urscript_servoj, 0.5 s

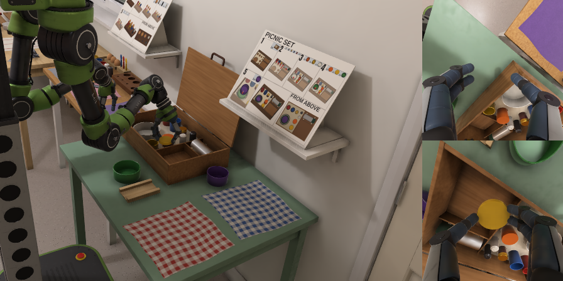R joints -35 14 93 -41 -100 -104, 508 -7 144, 0 0 -100, -63 78 0, 48, tips 0 -33 145, 12 32 146, -12 33 147. L joints 11 -22 131 -15 -72 -157, 369 304 152, 1 -1 -100, 83 56 0, 64, tips 0 41 145, 12 -40 146, -12 -40 146. Torso joints 678. Base. Camera -219 -1369 1027, 50 71 -49, 84 -53 9
servoj([-0.6139, 0.2451, 1.6172, -0.7133, -1.7484, -1.8082]) # right
rq_move(158) # right
set_thumb([0.000, -0.033, 0.145]) # right
set_index([0.012, 0.032, 0.146]) # right
set_middle([-0.012, 0.033, 0.147]) # right
servoj([0.1890, -0.3793, 2.2896, -0.2665, -1.2583, -2.7327]) # left
rq_move(125) # left
set_thumb([0.000, 0.041, 0.145]) # left
set_index([0.012, -0.040, 0.146]) # left
set_middle([-0.012, -0.040, 0.146]) # left
set_torso([0.678])
set_base([0.000, 0.000, 0.0000])

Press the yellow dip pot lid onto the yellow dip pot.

servoj([-0.7627, 0.4709, 1.2250, -0.6907, -1.8803, -1.3946]) # right
rq_move(187) # right
set_thumb([0.000, -0.020, 0.142]) # right
set_index([0.012, 0.022, 0.144]) # right
set_middle([-0.012, 0.022, 0.145]) # right
servoj([0.2316, -0.4096, 2.3079, -0.2518, -1.2470, -2.7618]) # left
rq_move(124) # left
set_middle([-0.012, -0.041, 0.146]) # left
set_base([0.000, 0.000, 0.0001])
